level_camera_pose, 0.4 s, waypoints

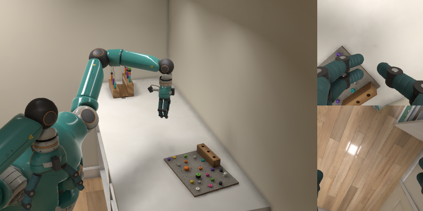R -265 607 740, -1 100 0, 71 0 70, 126, tips 0 -75 146, 12 74 147, -12 74 147. L 33 776 1545, 0 100 0, 31 0 95, 18, tips 0 18 145, 12 -17 147, -12 -16 147. Base. Camera 1772, 0 43 90, 100 0 0
R434652435499600500571500570126t500500500i500500500m500500500 L508694636500600500531500595018t500500500i500500500m500500500 B500500500

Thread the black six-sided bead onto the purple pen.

L508694637500600500531500595018i500499500m500499500 B518479499
